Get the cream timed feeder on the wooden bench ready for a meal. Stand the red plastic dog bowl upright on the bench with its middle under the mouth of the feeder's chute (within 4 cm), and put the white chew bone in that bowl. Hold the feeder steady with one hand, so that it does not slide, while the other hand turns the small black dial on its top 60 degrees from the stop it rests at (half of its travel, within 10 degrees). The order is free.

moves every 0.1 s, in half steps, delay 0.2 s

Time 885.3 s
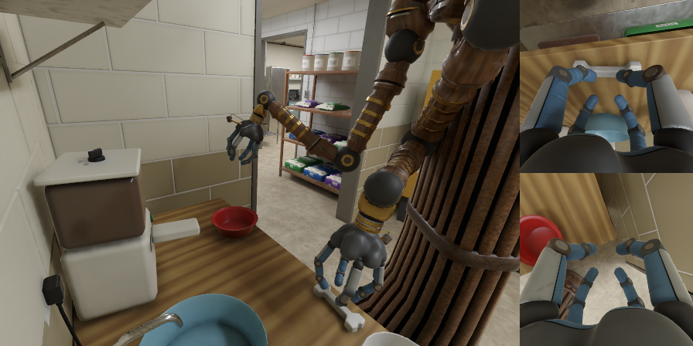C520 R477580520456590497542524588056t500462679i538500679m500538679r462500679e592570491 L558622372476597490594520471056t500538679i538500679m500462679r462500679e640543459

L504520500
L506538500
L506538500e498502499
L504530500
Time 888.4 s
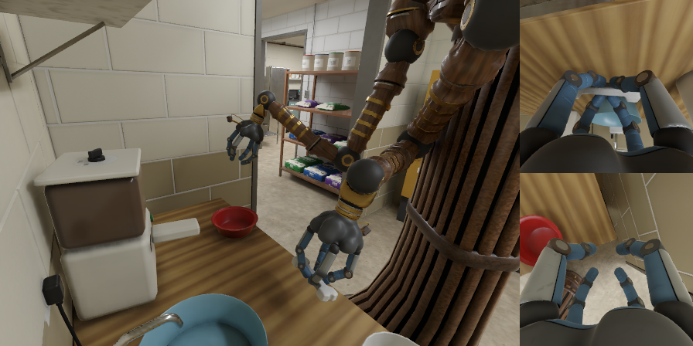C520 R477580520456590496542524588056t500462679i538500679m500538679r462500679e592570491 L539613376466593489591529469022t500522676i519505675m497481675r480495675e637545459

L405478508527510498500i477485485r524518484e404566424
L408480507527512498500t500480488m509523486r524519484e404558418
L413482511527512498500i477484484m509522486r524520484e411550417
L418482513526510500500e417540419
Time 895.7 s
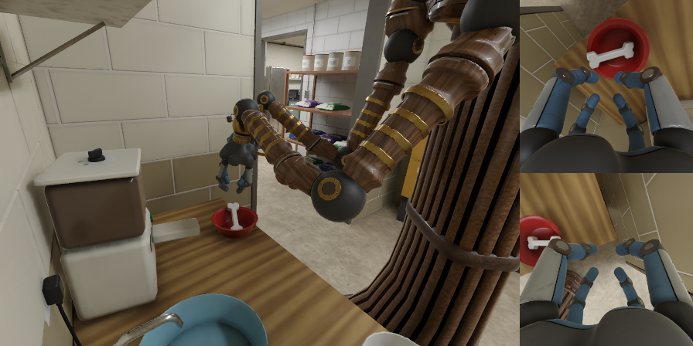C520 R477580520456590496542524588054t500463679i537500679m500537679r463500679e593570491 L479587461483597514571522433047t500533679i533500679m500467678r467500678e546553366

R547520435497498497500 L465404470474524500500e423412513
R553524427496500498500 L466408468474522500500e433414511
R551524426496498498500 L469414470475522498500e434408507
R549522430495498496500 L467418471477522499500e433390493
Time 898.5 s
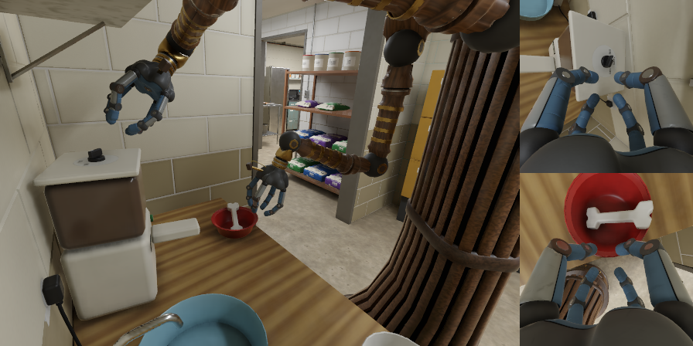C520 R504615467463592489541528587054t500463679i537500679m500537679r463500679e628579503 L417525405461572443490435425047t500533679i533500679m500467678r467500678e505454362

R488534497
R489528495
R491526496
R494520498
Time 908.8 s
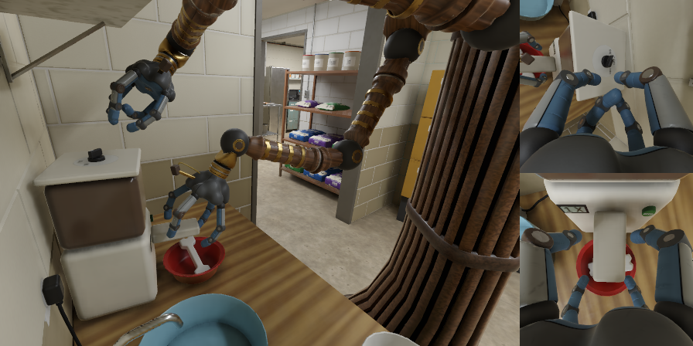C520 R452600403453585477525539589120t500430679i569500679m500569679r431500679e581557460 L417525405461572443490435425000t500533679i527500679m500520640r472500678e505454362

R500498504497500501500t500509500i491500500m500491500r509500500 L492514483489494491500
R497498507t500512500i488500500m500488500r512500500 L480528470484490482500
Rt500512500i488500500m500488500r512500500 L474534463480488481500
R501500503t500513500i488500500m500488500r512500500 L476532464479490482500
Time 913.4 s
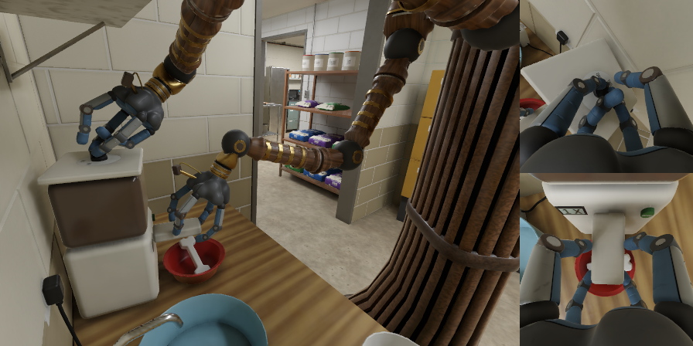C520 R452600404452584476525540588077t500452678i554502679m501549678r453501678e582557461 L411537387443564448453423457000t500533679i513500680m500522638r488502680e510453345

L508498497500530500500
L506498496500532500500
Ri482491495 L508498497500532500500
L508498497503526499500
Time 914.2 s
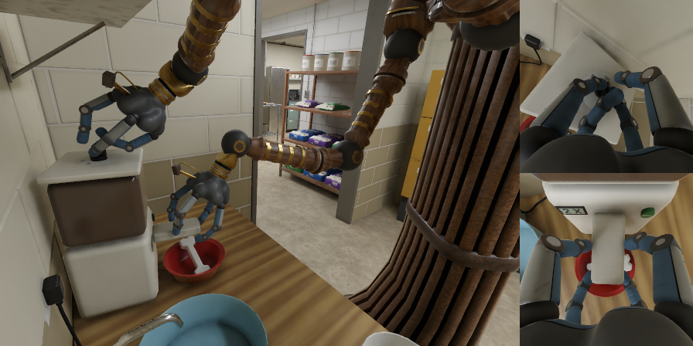C520 R452600404452584476526540588077t500452678i554502678m501549678r453501678e582558461 L411537386427564477439423480000t500533679i512501680m500522638r486503681e519447327

hold
hold
hold
hold
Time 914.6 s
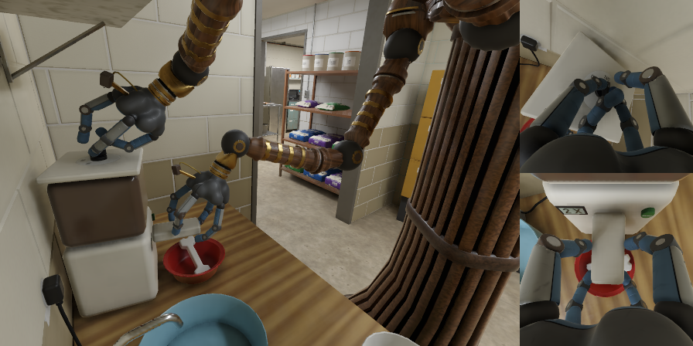C520 R452600404452584476526540588077t500452678i554502678m501549678r453501678e582557461 L411538387426564479438423482000t500533679i512501680m500522638r486504681e520447326

Ri482490496m503487496r509503498
hold
hold
hold
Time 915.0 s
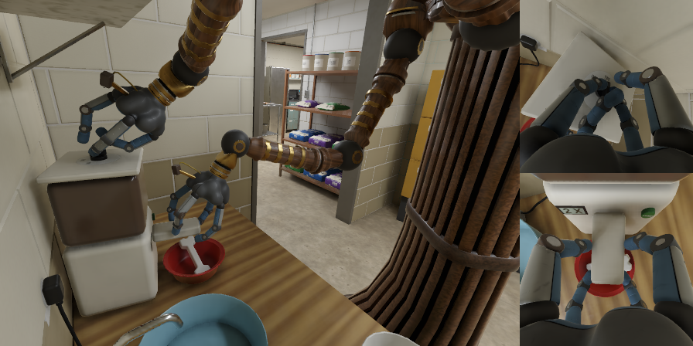C520 R452600404451584476526540588077t500452678i554502678m501549678r453501678e582557461 L411537387426564479438423482000t500533679i512501680m500522638r485504681e520447326

hold
hold
hold
hold
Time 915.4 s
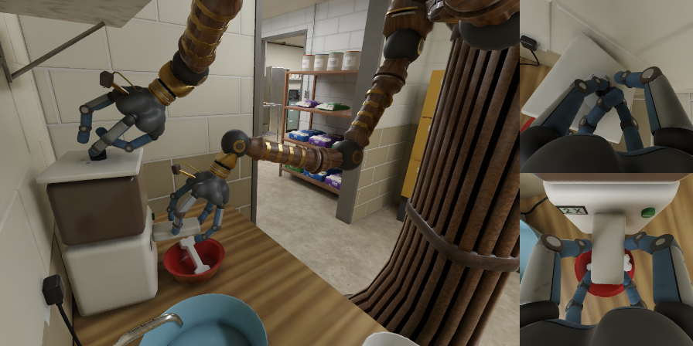C520 R452600404451584476527540588077t500452678i554502678m501549678r453501679e582557461 L411537387426564479438423482000t500533679i511501680m500522638r485504681e520447326

hold
hold
L510498498500506500500
L509498495500512500500
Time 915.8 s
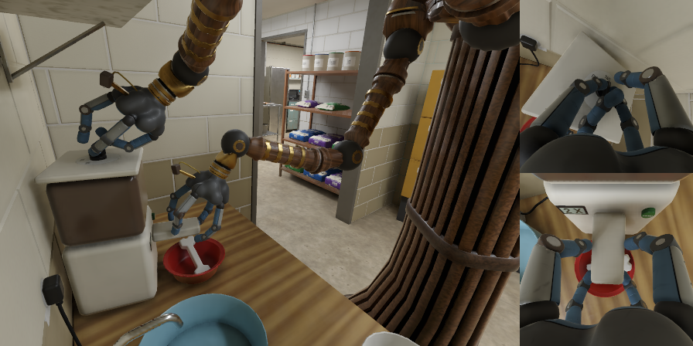C520 R452600404451584476527540588077t500452679i554502678m501549678r453501679e582557461 L411537387426564479438423482000t500533679i511501680m500522638r485505681e520447326

L510496491500518500500
L511496489500522500500
Rt501510497r510503497 L510498491500524500500e520490474
L508498491500524500500e519490475
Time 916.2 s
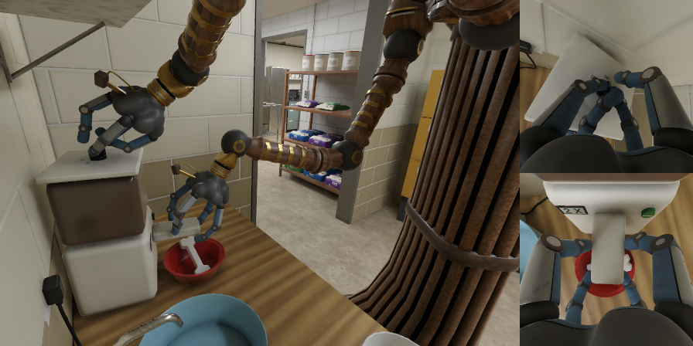C520 R452600404451584476527540588077t500452679i554502678m501548678r453501679e582557461 L411537386424564487437423489000t500533679i511500680m500522638r485505681e522446322

L509498493500520500500e515498480
L509498493500514500500i494500497e511502485
L509498495501508498500e506502492
hold
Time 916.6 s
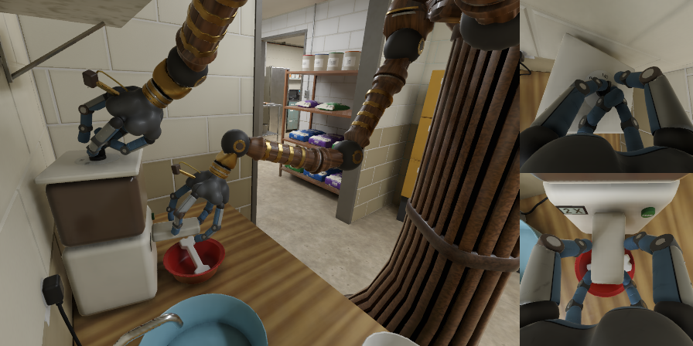C520 R452600404451584476527540588077t500452679i554502679m501548678r453501679e582557461 L411537385423564499436423499000t500533679i510500680m500522638r485506681e526444316

hold
L507498499500500500500
hold
hold
hold
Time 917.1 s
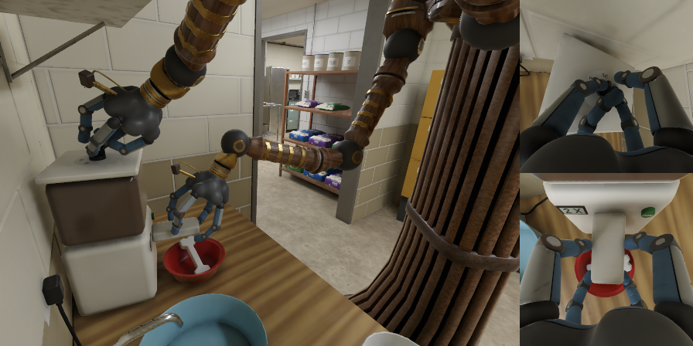C520 R451600404451584476527540588077t500452679i554502679m501548678r453501679e582557461 L411537385423564501436423501000t500533679i510501679m500522638r485506681e527444315

Li506500501r494500501
hold
L508496497i506500501r494500501
Li506500501r494498500
Li506500501r494497500
L504498502i506500501r494497500
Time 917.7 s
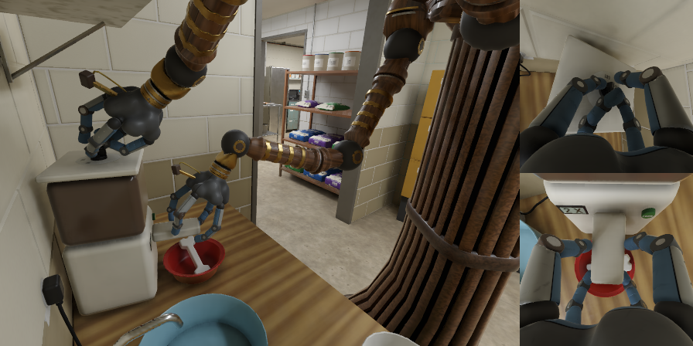C520 R452600404451584476527540587077t500452679i554502679m501548678r453500679e582557461 L411538385423564501436423501000t500533679i515501680m500522638r475507684e528444315

Li506500500r494498500
Li506500500r494498500
Li506500500r494498500
Li506500500r494497500
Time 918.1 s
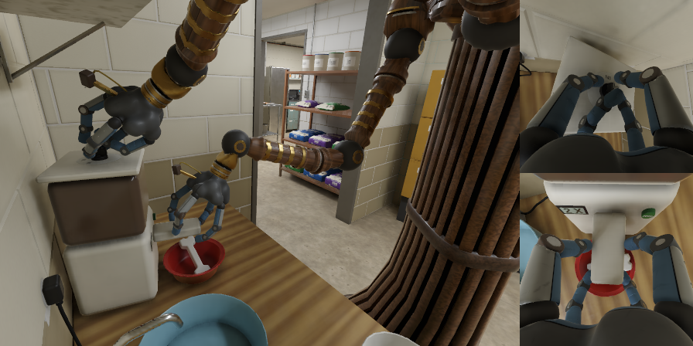C520 R452600404451584476527540587077t500452679i554502679m500548678r453500679e582557461 L412537384423564501436423501000t500533679i521501681m500522638r469504684e528443315

Li506499500r494498499
Li506499500r494498499
Li506500500r496499499
Li506500499r499499498
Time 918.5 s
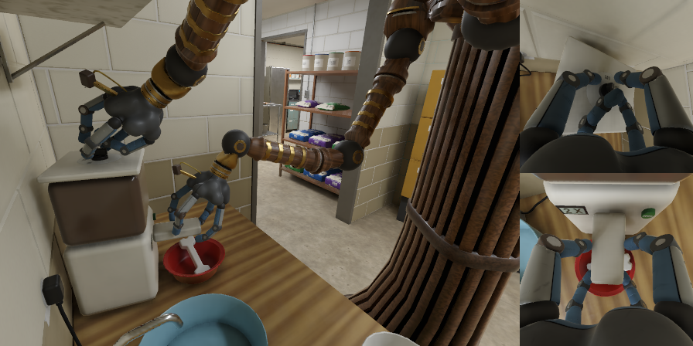C520 R452600404451584476527540587077t500452678i554502679m500549678r453501679e582557461 L412537385423564501436423501000t500533679i528500680m500522638r462501683e528444315

L502498501i506500499r502500498
Lr503500498
L502498501r503500498
hold
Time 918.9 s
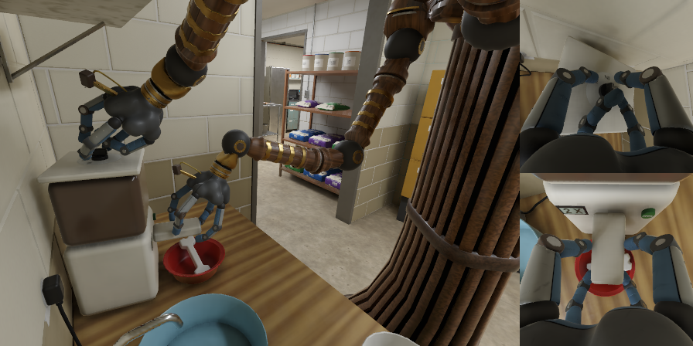C520 R452600404451584476527540588077t500452678i554502679m500549678r453501679e582557461 L412537385423564501436423501000t500534679i534500680m500522638r460500681e528444315

hold
Rt500507498i487493497m503490497r508502497 L519490501t500501500i498500500m500480522r503500500
R499492497t500502499i495497499m501497499r503501499 L536480502t500507500i503500500m500444538r497500500
R499490497t500499500i501500500m500501500r499500500 L542476503t500511500i508500500m500439536r492500500
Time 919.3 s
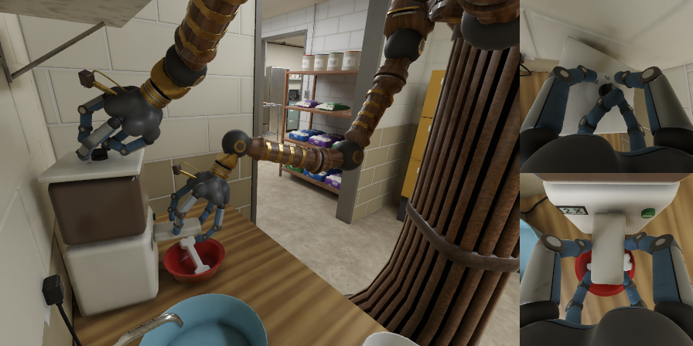C520 R452600404452584476527540588077t500452678i554502678m500549678r453501679e582557461 L412537385423564501436423501000t500534679i537500679m500522638r463500679e528444315

R501488498t500498500i501499500m500501500r499500500 L544476508m500451522
R514486504t500497500i502498500m501500500r499500500 L549474518500500496500
R530484511t500497500i503498500m501500499r499500499 L554474527499500493500m500488503
R544482519t500494500i506498500m500502499r494500500 L557472530499500493500
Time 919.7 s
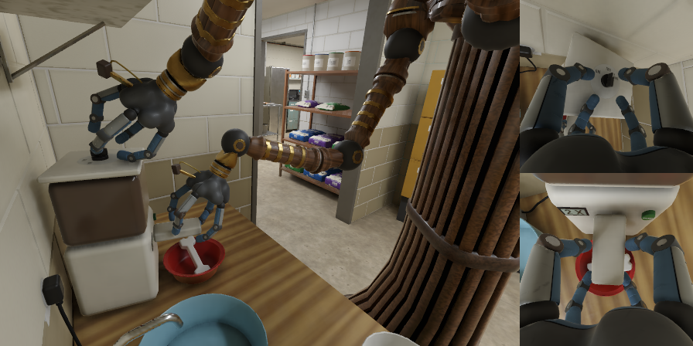C520 R452599404452584476526540588083t500451678i555504678m499553679r450501679e582557461 L421533385424565501435424501062t500544679i543500679m500463677r457500679e532440311

R552482522t500489500i511498500m498508498r486500499 L553474529i500500499m500498500e506482501
R557484524t500484501i515498501m499515500r482500500 L533484519499500497500e501502498
R563484525t500486500i512499500m500514500r485500500
R565484525i506499500r492500500 L499500502501500498500
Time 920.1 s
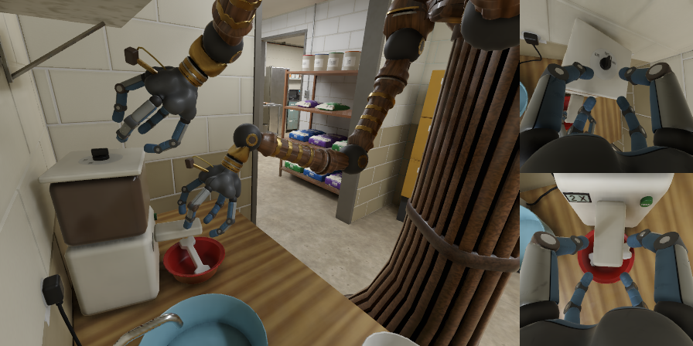C520 R462596408452584476525540588097t500442679i563501679m500558678r441500679e588562464 L432527391426567501433426501070t500545679i544500679m500455679r455500679e534433312

R566482530i500499500 L499500502
R566480530t500499500
R563482527
R541490517
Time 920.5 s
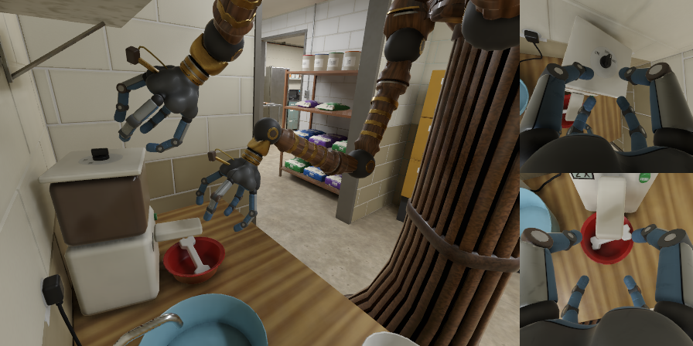C520 R476592413452584476525540588119t500430679i571500679m500569678r430500679e598568471 L432528391427568501432427501070t500545679i544500679m500455679r455500679e534433312

R517496507
R504498502
hold
hold
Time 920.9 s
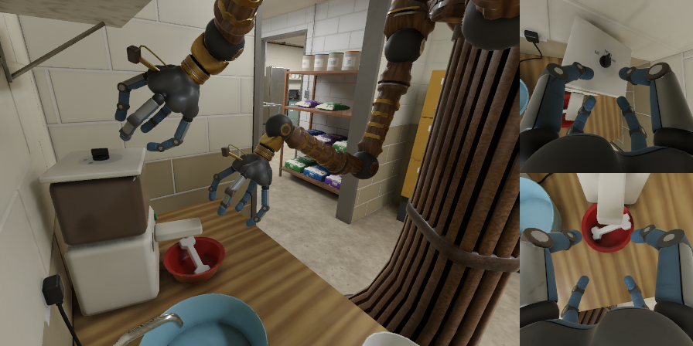C520 R483590416452584476525540588120t500430679i570500679m500570678r430500679e604571475 L432527391427568501432427501070t500545679i544500679m500455679r455500679e534433312

hold
hold
hold
hold
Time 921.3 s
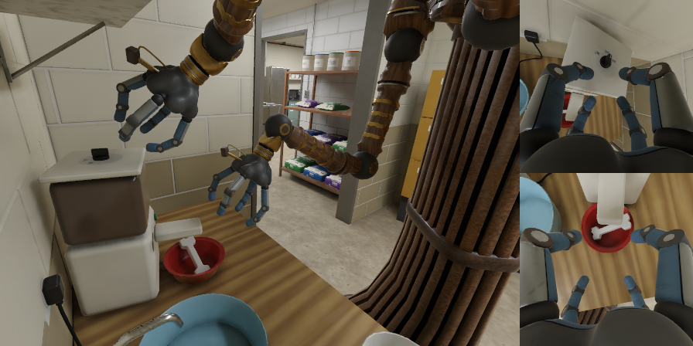C520 R483590416452585476526539588120t500430679i570500679m500570678r430500679e603571475 L432527391427568501432427501070t500545679i544500679m500455679r455500679e534433312

R503498503 L503496503
hold
hold
hold
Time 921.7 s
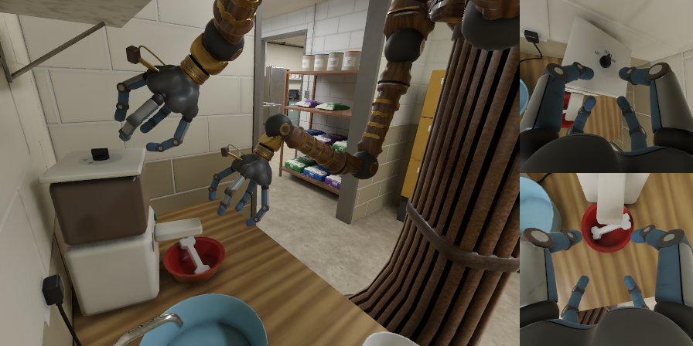C520 R483590416452585476526539588120t500430679i570500679m500570678r430500679e603571475 L432527391427568501432427501070t500545679i544500679m500455679r455500679e534433312

L504498502
hold
hold
hold
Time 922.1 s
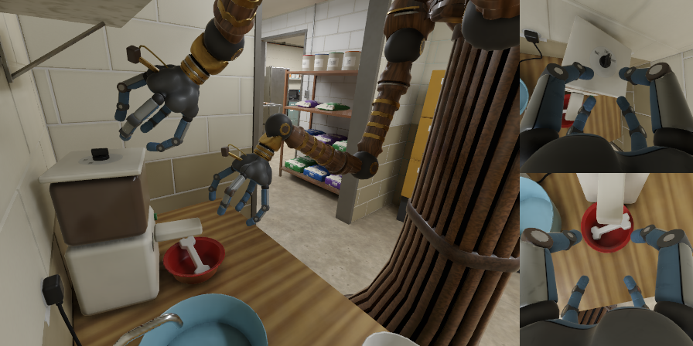C520 R483590416452585476526539588120t500430679i570500679m500570678r430500679e603571475 L432527391427568501432427501070t500545679i544500679m500455679r455500679e534433312

done
